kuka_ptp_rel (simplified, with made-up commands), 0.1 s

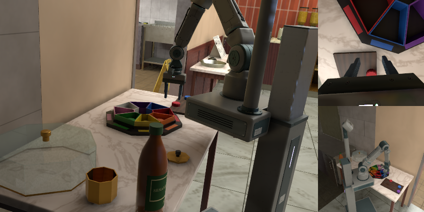R joints 20 37 23 131 -43 20 -81, 427 7 90, -1 1 -100, 84 54 0, 59. Torso joints 601. Base. Camera -608 1177 541, 66 -69 -31, -70 -71 8

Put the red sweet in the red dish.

PTP_REL {A1 0.46, A2 0.09, A3 0.03, A4 -0.21, A5 0.17, A6 0.12, A7 -0.15}
